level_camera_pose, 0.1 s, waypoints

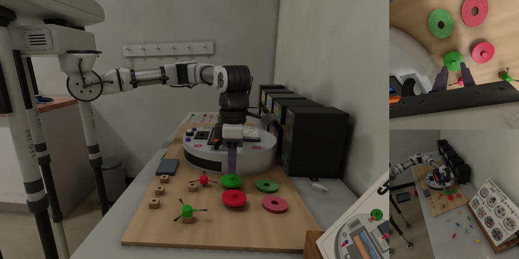R 93 262 529, 0 100 0, -17 0 -99, 30. Base. Camera 339, -1 29 96, 100 2 0
R523565382500600500483500401030 B500500500

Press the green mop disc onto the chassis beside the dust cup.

R523571382500600500483500401030
